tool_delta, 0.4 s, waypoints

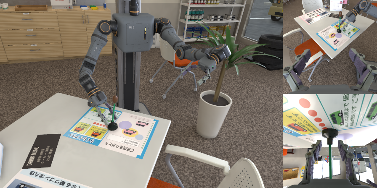R -134 640 806, 57 69 -45, 62 0 78, 50. L 259 439 894, -76 50 -42, -49 -1 87, 106. Camera 688, 2 51 86, 100 -4 0

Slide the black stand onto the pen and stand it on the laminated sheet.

R499499414500500500540 L500500500500500500500
